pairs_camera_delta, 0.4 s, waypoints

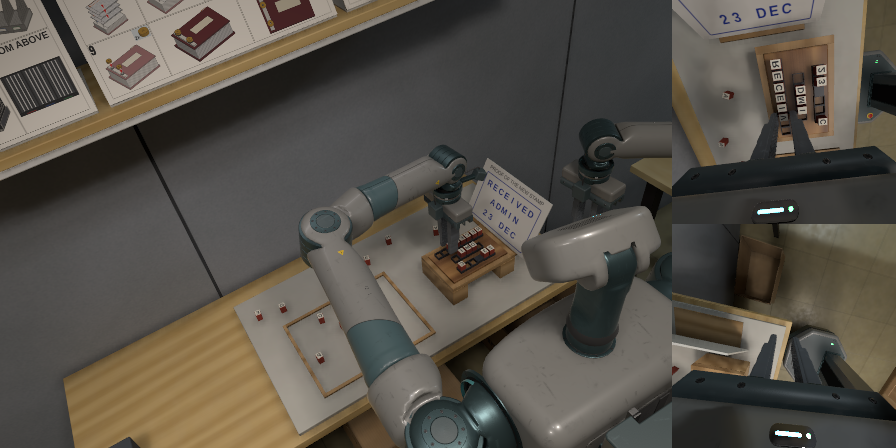R 587 13 1309, 17 71 68, 54 51 -67, 28. L 284 52 1390, 17 70 69, 48 56 -68, 22. Base. Camera 1968, -17 -71 -69

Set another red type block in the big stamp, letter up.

R: position x=+0 y=+0 z=+0 | L: position x=-40 y=-6 z=-15 rotation rx=-0.1 ry=+0.6 rz=+0.5 | base forward=+0 left=+0 turn_left=+0.0
